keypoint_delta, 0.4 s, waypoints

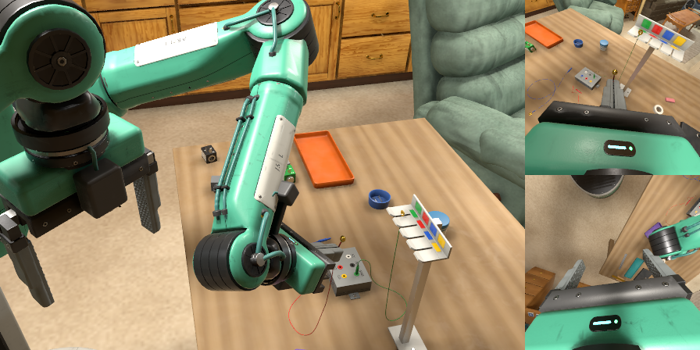R -155 346 334, 0 100 0, 65 0 76, 110. L 102 558 536, 68 49 54, 63 -2 -78, 0. Camera 797, 0 61 79, 100 1 0

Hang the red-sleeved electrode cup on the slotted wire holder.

R500500500500500500500500500 L497509524549434448564433447
